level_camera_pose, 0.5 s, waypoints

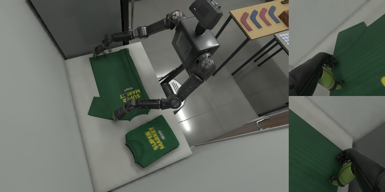R -304 1245 891, 0 100 0, -93 0 -36, 57, tips 15 11 124, 21 82 125, 4 82 125, -12 83 122, -28 85 110. L -99 1245 340, 0 100 0, 93 0 36, 56, tips 15 -11 124, 21 -82 125, 4 -82 125, -12 -83 122, -28 -85 110. Base. Camera 1261, 8 92 38, 100 -8 0
R424811473500600500407500464057t500500500i500500500m500500500r500500500l500500500 L475811335500600500593500536056t500500500i500500500m500500500r500500500l500500500 B500500500

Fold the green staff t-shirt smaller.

R425812473501600500407501464046t500506500i500495501m500495500r500495500l500496500 L476812335500600500593500536047t500496500i500504500m500505500r500505500l500504500
